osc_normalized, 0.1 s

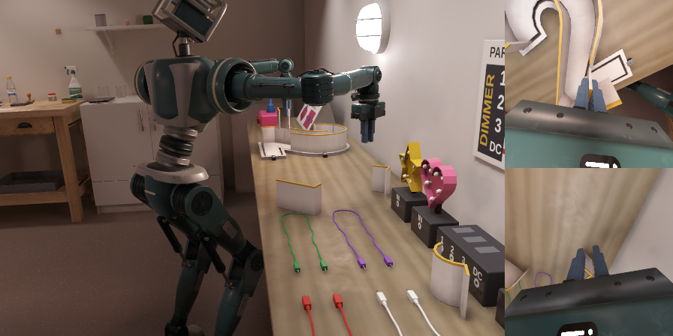R 350 -533 159, 1 0 -100, 96 -28 0, 16. L 539 -38 176, 0 0 -100, -100 0 0, 5. Base. Camera -937 -1223 494, 69 66 -28, 68 -73 -5

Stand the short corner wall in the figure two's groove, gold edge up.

[-0.072, -0.117, -0.017, 0.004, -0.002, 0.179, 0.71, 0.000, 0.000, 0.000, 0.000, 0.000, 0.000, 0.88, 0.000, 0.000, 0.000]
